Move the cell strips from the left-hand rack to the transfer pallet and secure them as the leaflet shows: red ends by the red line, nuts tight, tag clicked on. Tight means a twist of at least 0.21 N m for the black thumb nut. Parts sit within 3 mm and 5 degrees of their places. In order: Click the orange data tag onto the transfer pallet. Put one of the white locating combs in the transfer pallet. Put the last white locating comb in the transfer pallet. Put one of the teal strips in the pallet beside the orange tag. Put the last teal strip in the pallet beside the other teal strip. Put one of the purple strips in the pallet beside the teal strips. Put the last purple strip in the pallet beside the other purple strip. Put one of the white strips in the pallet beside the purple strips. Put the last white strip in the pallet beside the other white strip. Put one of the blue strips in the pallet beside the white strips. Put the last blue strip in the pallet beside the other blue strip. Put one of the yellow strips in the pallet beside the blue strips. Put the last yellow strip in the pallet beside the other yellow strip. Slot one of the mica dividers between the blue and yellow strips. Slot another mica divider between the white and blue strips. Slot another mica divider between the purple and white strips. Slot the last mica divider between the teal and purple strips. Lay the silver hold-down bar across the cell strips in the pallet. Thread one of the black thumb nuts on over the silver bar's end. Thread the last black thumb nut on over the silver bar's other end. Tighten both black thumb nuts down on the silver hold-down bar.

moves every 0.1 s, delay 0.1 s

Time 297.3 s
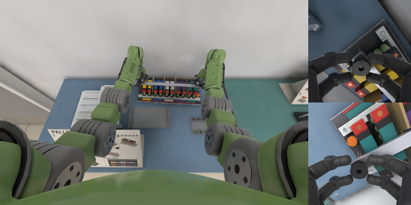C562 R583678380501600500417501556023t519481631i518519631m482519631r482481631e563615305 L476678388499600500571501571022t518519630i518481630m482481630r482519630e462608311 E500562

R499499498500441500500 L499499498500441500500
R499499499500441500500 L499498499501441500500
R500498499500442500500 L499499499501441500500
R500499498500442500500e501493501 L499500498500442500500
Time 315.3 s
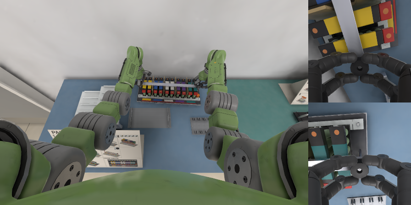C562 R583679379499600499599501489006t519490629i518511630m482510629r482490630e564606305 L475679388501600500466500406006t519510629i518488630m482491629r482508629e461613311 E500562

R498498499501531500500 L499499497500531500500t500496497i500512493m500509494r500491495
R498498498500545500500i500489493 L499499497500545500500t499498498i500510495m500507496r500494497
R498498498500550500500i500490494m500491495r500509495 L499499497500549500500t499499499i500508496m500504497r500496498
R498498498500551499500t500504498 L498499497500549500500t499500500i500506497m500503498r500497499
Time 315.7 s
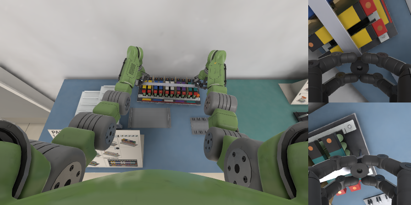C562 R583679380499600500592501460006t519489629i518511630m482510629r482491630e564608305 L475679388501600500439500420005t519509629i518488631m482492630r482508629e461612311 E500562

R498498498500551499500 L498499496500550500500r500498499
R498498498500550500500t500503498m500492495r500508495 L498499497500550500500i500505498m500502499
R498498498500550500500i500491494 L498499497500549500500r500499500
R498498498500550500500 L498499497500549500500
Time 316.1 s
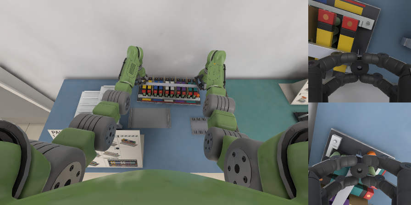C562 R583679380499600501529501404006t519489629i518511630m482510629r482491630e563611304 L475679388501600499400500491006t519510629i518489631m482491630r482507629e461612311 E500562

R498498498500550500500m500493496 L498499497501550500500
R498498498500550500500 L498499497501550500500i500504498
R498498498500551500500 L498499497500550500500t500500499
R498498498500539500500 L498499497500539500500
